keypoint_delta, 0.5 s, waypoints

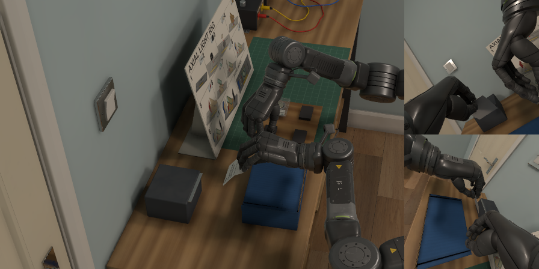R 102 1134 1259, 6 99 -8, -74 -1 -67, 3, tips 15 38 124, 21 56 125, 4 56 125, -13 57 122, -28 59 109. L 46 1096 1145, -71 68 19, 66 73 -18, 0, tips 15 -40 124, 21 -52 126, 4 -52 125, -12 -48 121, -28 -48 109. Base. Camera 1257, -3 66 75, 100 5 0

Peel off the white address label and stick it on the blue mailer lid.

R501500500502500504496500498t500499500i500500500m500499500r500501500l500500500 L603505524495497496495497495t500494498i500505498m500502499r499499500l500500500 B500500500
